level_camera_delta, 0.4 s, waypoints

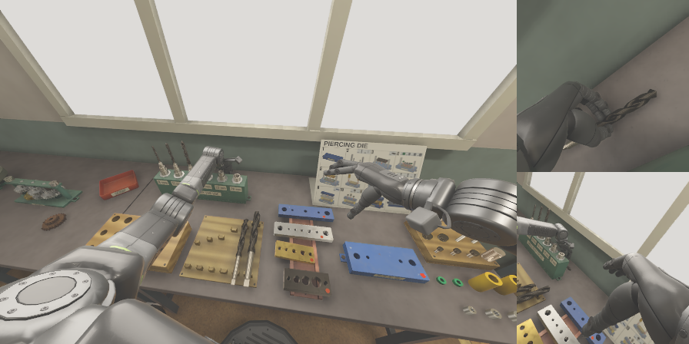R 204 323 293, -35 88 33, -32 -44 84, 96, tips 15 -12 123, 21 106 124, 4 106 125, -13 107 122, -28 104 102. L -160 618 663, -1 100 -10, -13 -10 -99, 11, tips 15 -32 124, 24 -58 125, 6 -58 125, -10 -40 62, -21 -40 56. Base. Head 21 41. Camera 625, 0 66 76, 100 0 0

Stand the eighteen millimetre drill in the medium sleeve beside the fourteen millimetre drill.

R500500500 L500488500500500500489t502477491i498512496m499510495r500500496l500500497 B500500500 E500500
